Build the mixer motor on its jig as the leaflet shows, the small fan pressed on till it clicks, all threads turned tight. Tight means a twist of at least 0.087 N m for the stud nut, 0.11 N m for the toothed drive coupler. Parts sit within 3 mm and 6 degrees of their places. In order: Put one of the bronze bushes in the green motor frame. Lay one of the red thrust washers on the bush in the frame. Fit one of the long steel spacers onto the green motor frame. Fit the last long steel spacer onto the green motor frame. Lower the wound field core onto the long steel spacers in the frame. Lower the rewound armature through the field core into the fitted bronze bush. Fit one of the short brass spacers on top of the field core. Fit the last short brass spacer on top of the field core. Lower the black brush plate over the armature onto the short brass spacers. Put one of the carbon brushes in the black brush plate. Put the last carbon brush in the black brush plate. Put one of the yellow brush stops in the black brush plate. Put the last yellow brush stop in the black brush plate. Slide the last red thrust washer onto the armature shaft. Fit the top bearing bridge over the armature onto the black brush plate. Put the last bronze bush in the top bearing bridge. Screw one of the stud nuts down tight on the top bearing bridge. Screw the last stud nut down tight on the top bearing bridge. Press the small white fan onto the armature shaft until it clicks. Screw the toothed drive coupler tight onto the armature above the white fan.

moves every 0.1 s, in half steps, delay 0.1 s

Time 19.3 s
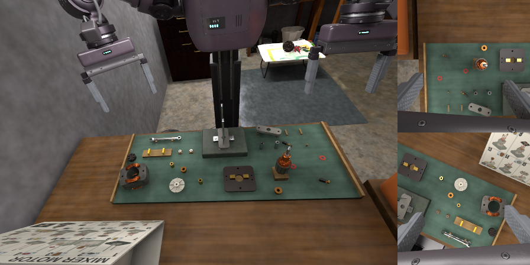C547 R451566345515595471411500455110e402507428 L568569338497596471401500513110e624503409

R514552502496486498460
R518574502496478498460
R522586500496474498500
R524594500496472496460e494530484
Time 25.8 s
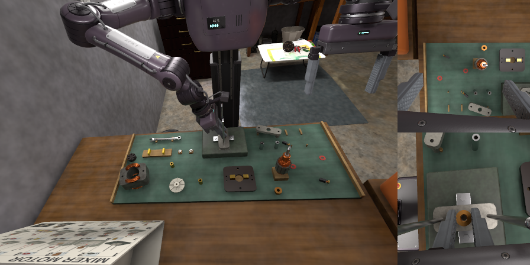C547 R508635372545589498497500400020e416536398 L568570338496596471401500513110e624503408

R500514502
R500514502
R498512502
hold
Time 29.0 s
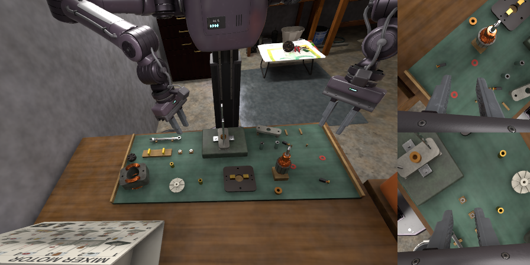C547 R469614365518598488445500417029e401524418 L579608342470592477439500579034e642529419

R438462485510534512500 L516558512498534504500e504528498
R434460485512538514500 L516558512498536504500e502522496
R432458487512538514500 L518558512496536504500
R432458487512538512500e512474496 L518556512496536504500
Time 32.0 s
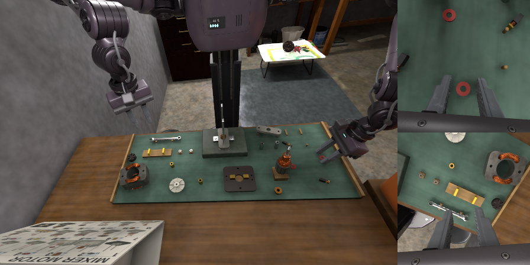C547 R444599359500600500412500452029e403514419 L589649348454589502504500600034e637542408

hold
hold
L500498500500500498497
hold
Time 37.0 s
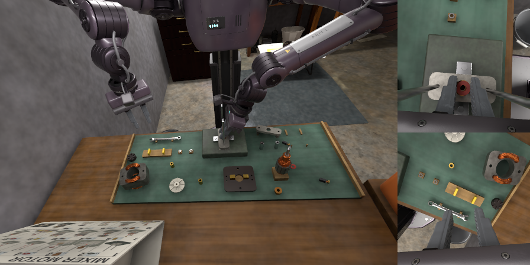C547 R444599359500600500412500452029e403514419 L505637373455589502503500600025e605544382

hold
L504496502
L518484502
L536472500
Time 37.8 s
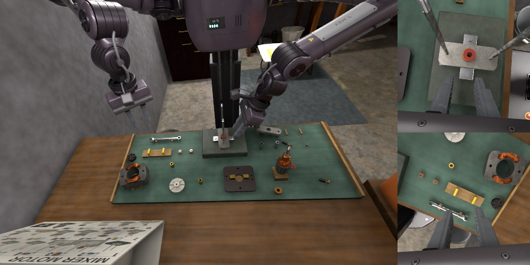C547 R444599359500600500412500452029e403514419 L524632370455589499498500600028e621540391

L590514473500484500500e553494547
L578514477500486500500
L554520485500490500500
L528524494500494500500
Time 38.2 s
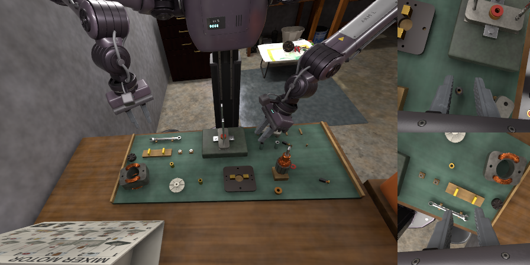C547 R444599359500600500412500452029e403514419 L540636364454589494487500599028e631541401

L510516498
hold
hold
hold
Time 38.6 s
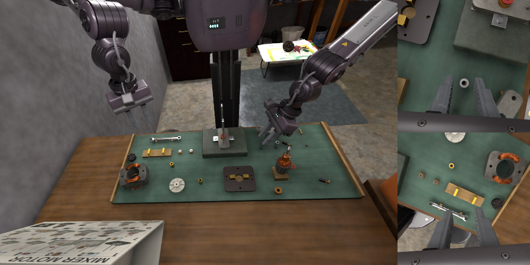C547 R444599359500600500412500452029e404514419 L542638363455589494486500599028e632541401

hold
hold
L498498502
hold
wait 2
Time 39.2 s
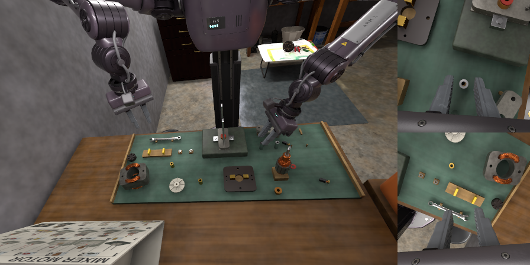C547 R444599359500600500412500452029e404514419 L541638364455589494486500599028e631541401

L500516504
L500534504500500498500
L500536504
L502526502
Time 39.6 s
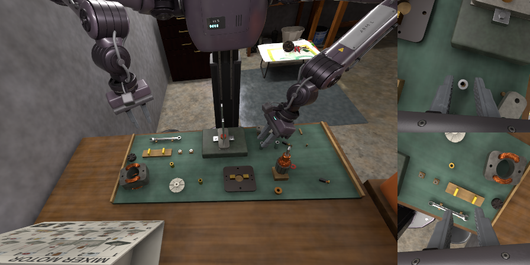C547 R444599359500600500412500452029e404514419 L541644364456589494486500599028e630544399

L502512502
hold
hold
L500500502500500500482
hold
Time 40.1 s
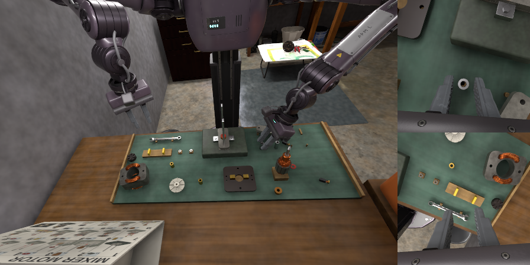C547 R444599359500600500412500452029e403514419 L541645364456589494486500599028e630545399

hold
L500498502
hold
hold
L500498502498500500496
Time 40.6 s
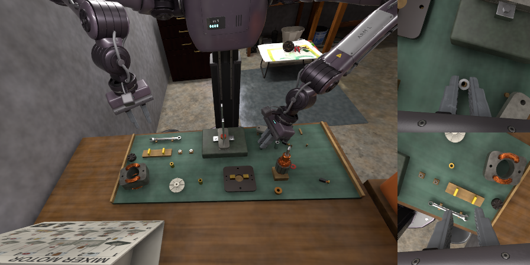C547 R444599359500600500412500452029e404514419 L541645364456589494486500599013e630545399

hold
hold
L498472502
L494444502
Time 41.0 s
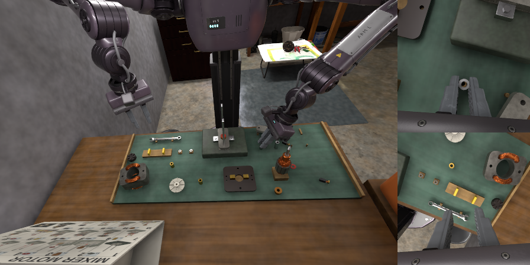C547 R444599359500600500412500452029e403514419 L541645364456589493486501599013e630545399

L484420502
L474406500
L470400500e492454492
L466402500
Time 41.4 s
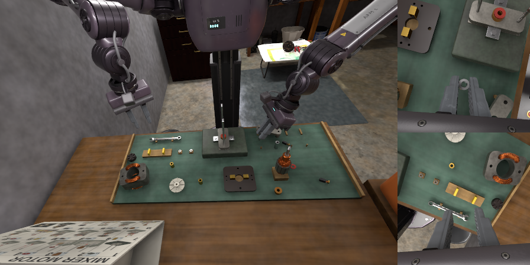C547 R444599359500600500412500452029e403514419 L538629364455589493486501599013e631539401

L458406501
L446412501
L432422499
L420436499
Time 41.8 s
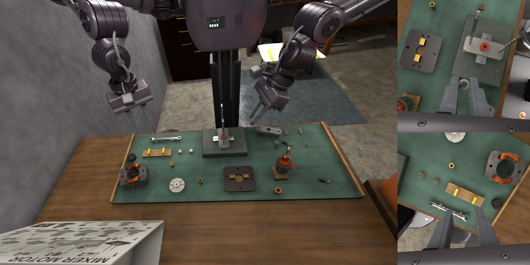C547 R444599359500600500412500452029e404514419 L529608364456589493486501599013e627529397

L414448499500500502500e435468457
L420460499
L446484499
L472506502
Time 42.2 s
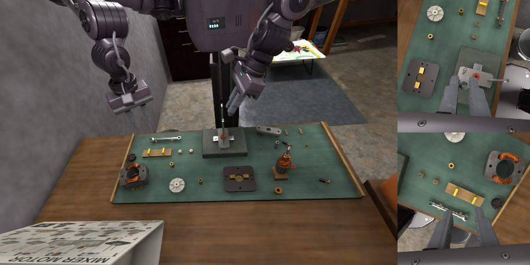C547 R444599359500600500412500452029e404514419 L510596363455589493486500599013e613522388

L490508502
hold
hold
hold
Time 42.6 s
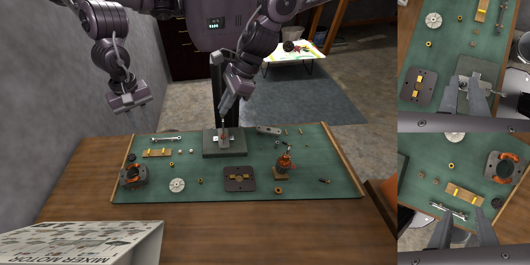C547 R444599359500600500412500452029e403514419 L506597363455589493486500599013e609523386

L502508502
L504516502
L504520502
L502522502
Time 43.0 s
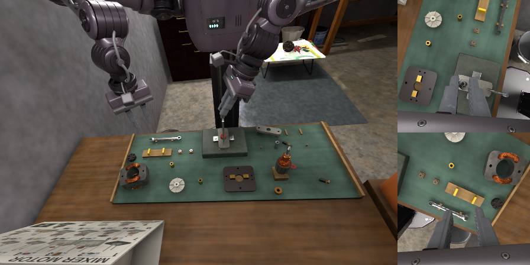C547 R444599359500600500412500452029e403514419 L506600363455589493486500599013e609524386

L502520502
L502514502
L502508502
hold
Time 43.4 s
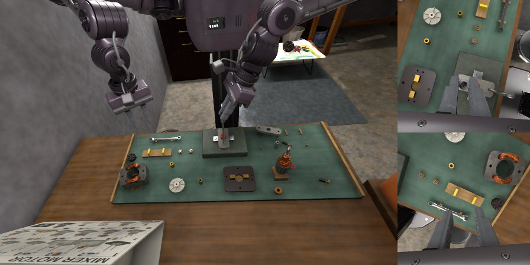C547 R444599359500600500412500452029e403514419 L506604363455589493486500599013e609526385

hold
hold
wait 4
L502518502
L502538502
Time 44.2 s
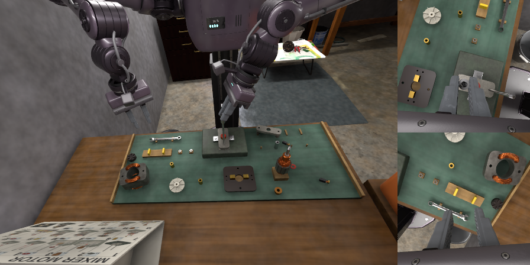C547 R444599359500600500412500452029e403514419 L507606363455589493486500599013e609527385

L502548502
L504552502500500500500
L502552502
L502550502
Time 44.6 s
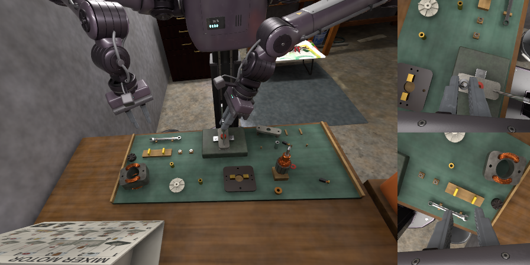C547 R444599359500600500412500452029e403514419 L507618363455589494486500599013e608533383

L502550502e488520492
L502552504
L502548502
L504542502
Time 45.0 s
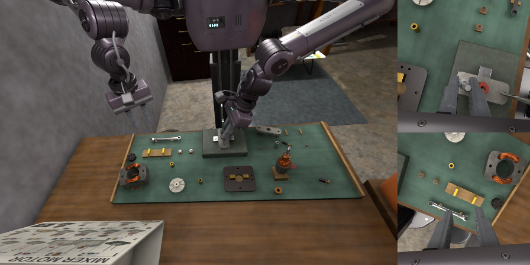C547 R444599359500600500412500452029e403514419 L506628363455589494486500599013e606537382

L502532502
L502522502
hold
L502500502
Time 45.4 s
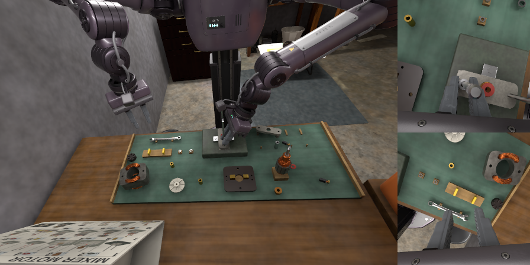C547 R444599359500600500412500452029e403514419 L507634363455589494486500599013e605541382

hold
hold
L502500502500500500510
L502500502500500500509
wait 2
L502488502
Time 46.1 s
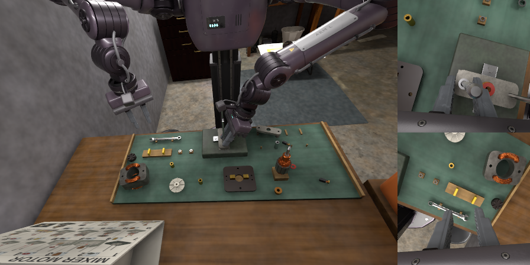C547 R444599359500600500412500452029e403514419 L507635363455589494486500599022e605541382

L502470502
L516458504
L542462509
L568474511
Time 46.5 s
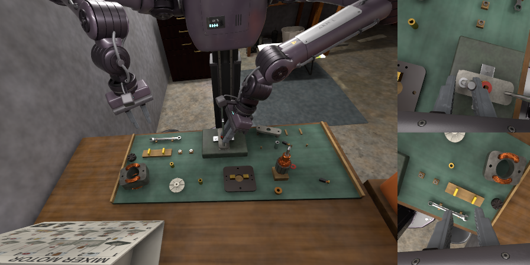C547 R444599359500600500412500452029e403514419 L509628364455589494486500599022e610537384

L588492509
L594508505
L594518501
L592522501500500500506e555502553
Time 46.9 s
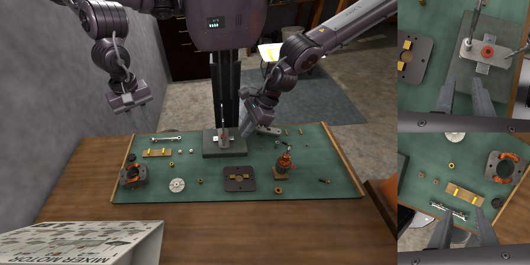C547 R444599359500600500412500452029e403514419 L528628364455589493486500599022e626538396

L592524501e547502553
L588522499
L582520501
L564522499
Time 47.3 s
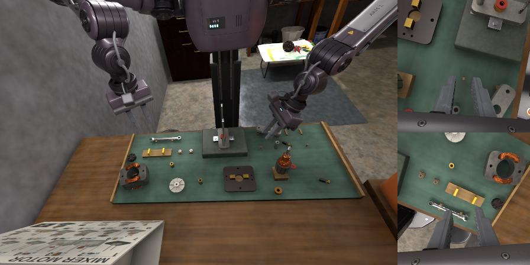C547 R444599359500600500412500452029e403514419 L548633363455589493486500599028e637539408

L536528502
L514522502
hold
hold
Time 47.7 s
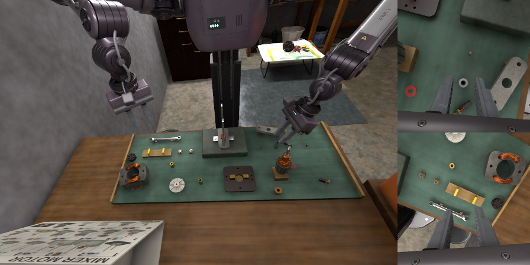C547 R444599359500600500412500452029e404514419 L556638363455589494486500599028e638540410

hold
hold
hold
hold
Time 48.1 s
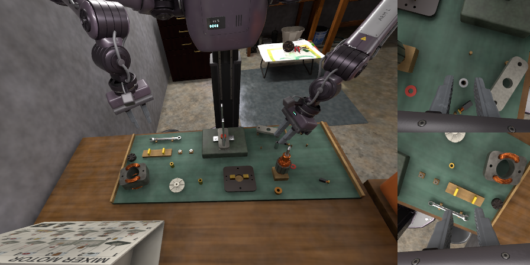C547 R444599359500600500412500452029e404514419 L556638363455589493486500599028e638540410

L498500500
hold
hold
hold
L500516504
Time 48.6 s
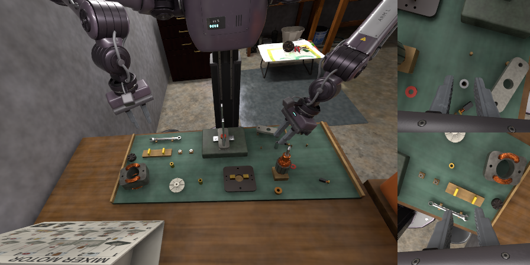C547 R444599359500600500412500452029e404514419 L555638363455589493486500599028e638540410

L498534504
L500534504
L500524502
L500512502500500500500
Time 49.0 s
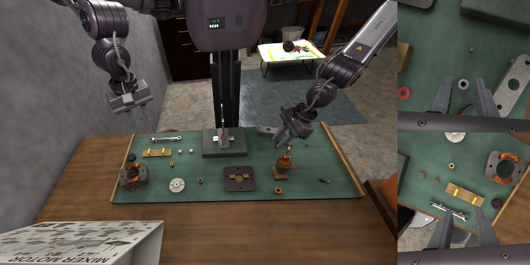C547 R444599359500600500412500452029e404514419 L555645363455589494486500599028e637543408

hold
hold
L500498502500500500482
hold
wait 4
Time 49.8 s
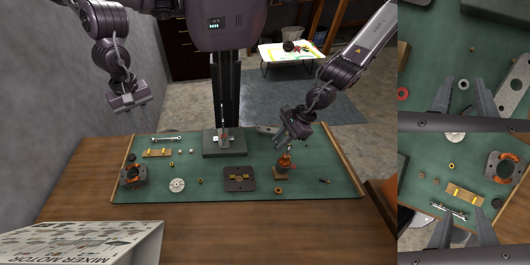C547 R444599359500600500412500452029e404514419 L555645363455589494486500599028e637543408

hold
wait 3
L500500502500500500496
hold
hold
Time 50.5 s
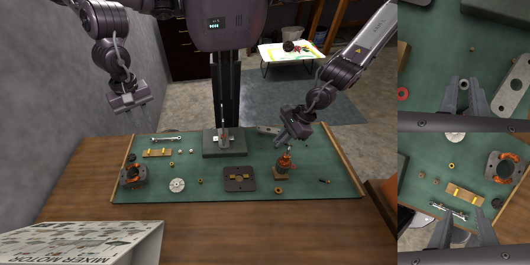C547 R444599359500600500412500452029e404514419 L555645363455589494486500599013e637543408

L496474504
L490446506
L476422510e502468504
L466408514
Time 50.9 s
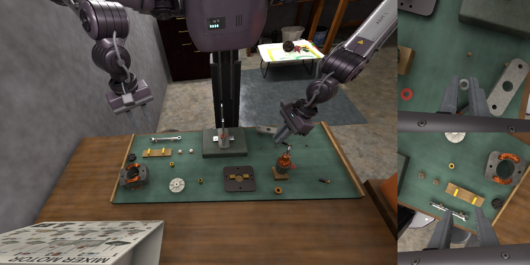C547 R444599359500600500412500452029e404514419 L554638364455589494486500599013e638541409

L460404514
L454408517
L446412521
L440418525
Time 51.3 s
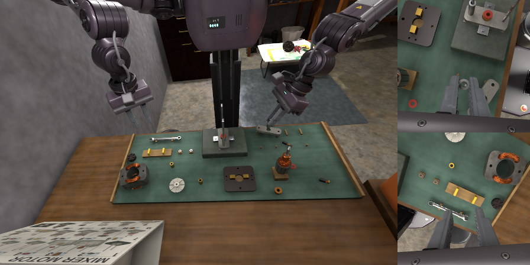C547 R444599359500600500412500452029e404514419 L542614368455589494486500599013e637532408

L428430527e466462460
L418440531e451460451
L412450533e443464447
L410462535
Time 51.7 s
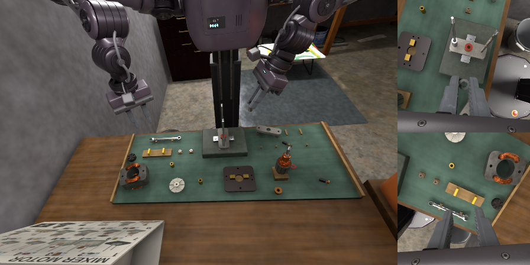C547 R444599359500600500412500452029e404514419 L525601375455589494486500599013e627524399

L412468533
L420472531
L444490523
L472508512
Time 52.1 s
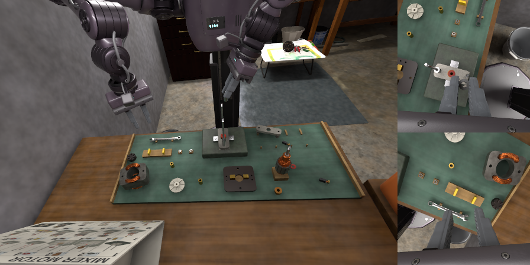C547 R444599359500600500412500452029e404514419 L508596381456589494486500599013e612519389

L492510506
hold
hold
hold
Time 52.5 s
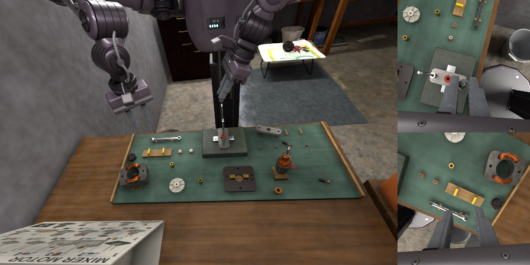C547 R444599359500600500412500452029e404514419 L507597382455589494486500599013e611520388

hold
hold
hold
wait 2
L504508502
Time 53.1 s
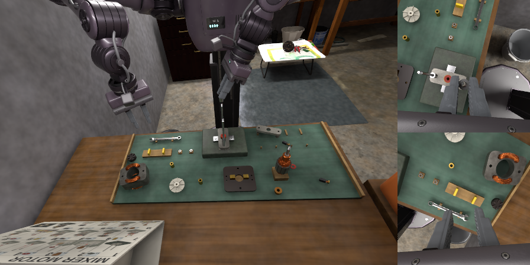C547 R444599359500600500412500452029e403514419 L507597382455589494486500599013e611520388

L504518502498500500500
L502522502
L502520502
L502518502
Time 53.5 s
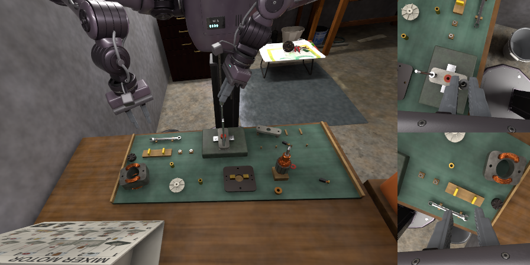C547 R444599359500600500412500452029e403514419 L507601382455589493486500599013e611522387

L502514504e496500498
L502508502e494500498
hold
L502498502
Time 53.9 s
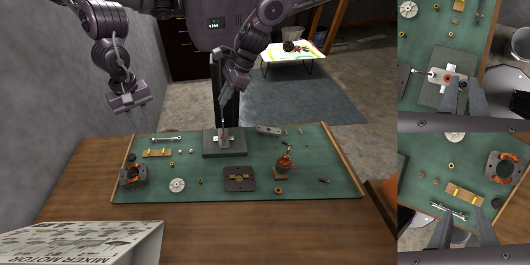C547 R444599359500600500412500452029e403514419 L507604382455589493486500599013e610523387

hold
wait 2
L502518502
L502540502
L502550502
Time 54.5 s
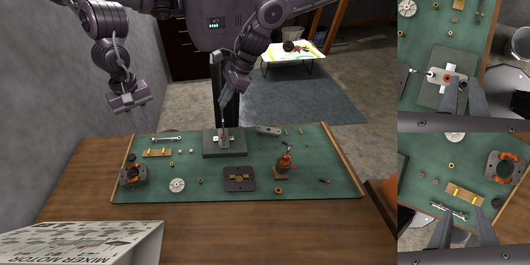C547 R444599359500600500412500452029e403514419 L507607382455589493486500599013e610524386

L502550502
L502552504
L502552504
L502550502e492526492
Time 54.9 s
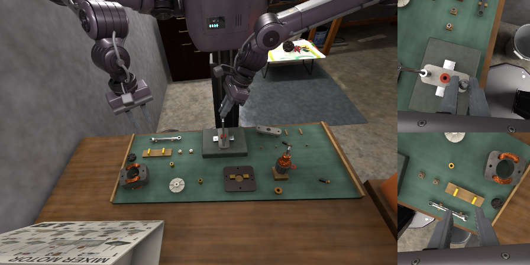C547 R444599359500600500412500452029e403514419 L507619382455589493486500599013e609531384

L502550502e488524492
L502548502
L502542502
L502532502
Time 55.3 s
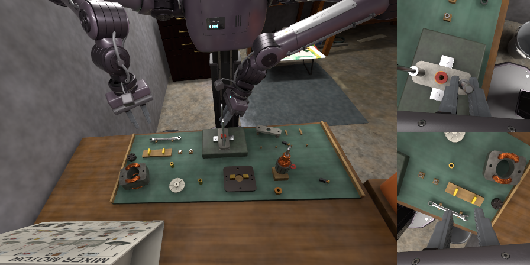C547 R444599359500600500412500452029e403514419 L507631382455589493486500599013e607538382

L502522504
L502510502
hold
hold
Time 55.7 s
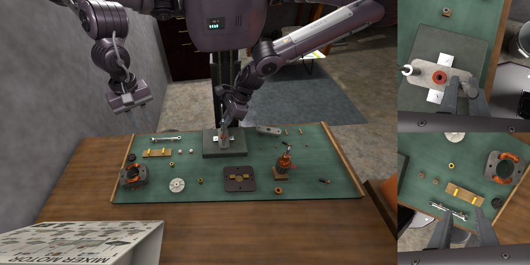C547 R444599359500600500412500452029e403514419 L507634382455589493486500599013e606540382

L502500502500500500510
L502500502500500500509
hold
hold
hold
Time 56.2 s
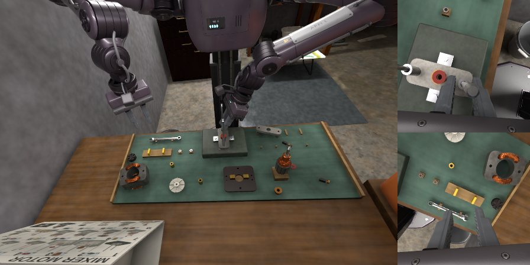C547 R444599359500600500412500452029e404514419 L507634382455589493486500599022e606540382

hold
R498504498500510500540 L502488502
R492514492500528500540 L502468502
R486524484500544502540 L520456504
R480530478500558502540 L554458507500498498500
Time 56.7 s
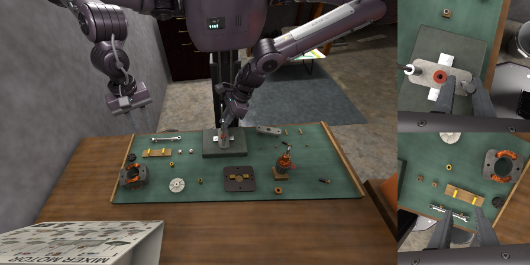C547 R442602358500600500406500466032e404516418 L508630382455589493486501599022e609537384

R480534476500568500540e508514480 L578462499502490494500
R480536474498572500537 L584464485504480490500
R476538474498572500500 L578466473504472486500
R476538474500572500500 L572468467506468482500
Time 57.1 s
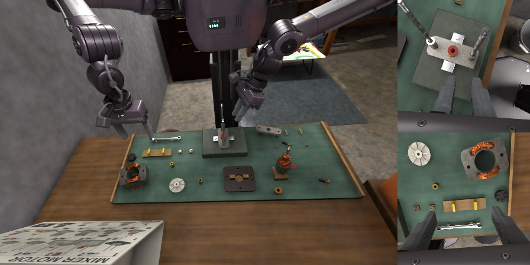C547 R438609352500600500401500511082e404519415 L522622380459591491478500598022e620532391

R474538472500572500500 L568468465508468482500e512466518
R474538472498570502500 L566466465508468484500e512468518
R476538474498570502500 L570466465508466484500e508474516
R478536474500572500500 L572466465510466484500
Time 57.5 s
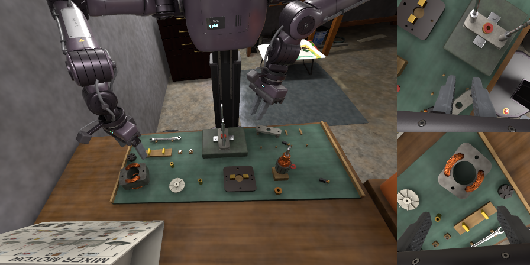C547 R431619345500600500426500567090e406527410 L539614371476596487452500588022e625524397

R478536476500570500500 L574464465512466484500
R478534476498564502500 L578462463514464484500
R482532480498550502500 L578462465514462484500e496468508
R490532490500530500500 L578460465514462486500e488456508
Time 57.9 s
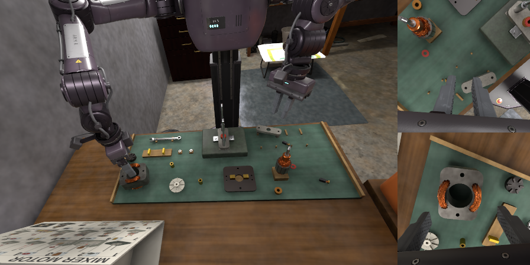C547 R426627339500600500469500595090e408533406 L556606362490599491430499571022e627519401

R498522498500514500500 L568464469514468488500e482456504
R500510502 L550474479512476492500e482466500
R500500502498500500500 L530484488506486496500
L514492496502494498500
